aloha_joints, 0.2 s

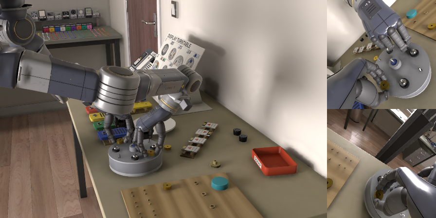R joints 1 74 -89 42 103 -107 -139, 467 -43 65, 0 0 -100, -100 -3 0, 18, tips 15 30 124, 24 63 125, 6 63 125, -10 40 66, -21 39 59. L joints 43 34 -101 120 0 -96 66, 380 59 66, 0 0 -100, -100 -2 0, 19, tips 15 -29 124, 24 -65 125, 6 -63 125, -10 -40 66, -22 -39 59. Torso joints 588. Base. Camera 344 -1062 596, 15 92 -36, 99 -17 -2
[0.748, 0.594, -1.758, 2.090, -0.008, -1.671, 1.159, 0.20, 0.015, -0.029, 0.124, 0.024, -0.065, 0.125, 0.006, -0.063, 0.125, -0.010, -0.040, 0.066, -0.022, -0.039, 0.059, 0.020, 1.300, -1.555, 0.729, 1.791, -1.876, -2.419, 0.19, 0.015, 0.030, 0.124, 0.024, 0.063, 0.125, 0.006, 0.063, 0.125, -0.010, 0.040, 0.066, -0.021, 0.039, 0.059, 0.588, 0.000, 0.000, 0.000]

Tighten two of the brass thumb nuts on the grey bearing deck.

[0.836, 0.654, -1.817, 2.113, 0.084, -1.545, 1.047, 0.07, 0.016, -0.042, 0.120, 0.023, -0.060, 0.123, 0.006, -0.057, 0.122, -0.010, -0.040, 0.063, -0.021, -0.039, 0.057, 0.072, 1.281, -1.519, 0.765, 1.810, -1.834, -2.283, 0.01, 0.017, 0.050, 0.117, 0.022, 0.054, 0.121, 0.005, 0.054, 0.121, -0.010, 0.040, 0.063, -0.020, 0.039, 0.056, 0.588, 0.000, 0.000, 0.000]
